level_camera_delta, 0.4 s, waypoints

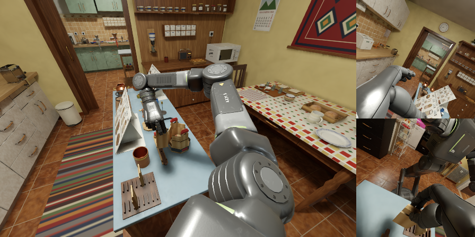R -73 401 441, 15 99 -1, 29 -5 -96, 3, tips 15 39 125, 24 57 125, 6 57 126, -10 42 56, -22 42 51. L -419 161 195, 37 28 89, 86 26 -44, 96, tips 15 12 123, 21 -106 124, 4 -106 125, -13 -107 122, -28 -104 102. Base. Head -55 37. Camera 688, 0 60 80, 100 0 0

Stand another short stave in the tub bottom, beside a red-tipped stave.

R539491556500552500497t501514495i499494498m499492497r500500501l500500500 L500500500500500500500 B500500500 E500500
